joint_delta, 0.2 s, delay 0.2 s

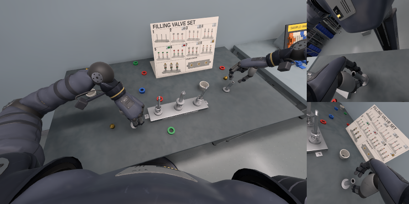R joints 98 69 -104 77 123 -60 -52, 568 -419 99, -1 0 -100, 64 77 -1, 27, tips 15 26 124, 24 68 126, 6 68 126, -10 40 66, -21 39 60. L joints 55 48 -56 132 103 -83 -44, 296 99 84, 0 0 -100, 53 85 0, 9, tips 15 -35 124, 24 -60 125, 6 -60 125, -10 -40 60, -21 -40 54. Torso joints 684. Base. Camera 121 4 503, 55 3 -83, 6 -100 0

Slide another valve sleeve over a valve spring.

R500500500500500500500501t500500500i500500500m500501500r500500500l500500500 L622457535495523511728491t501490497i499506498m500504498r500500497l500500498 B500500500
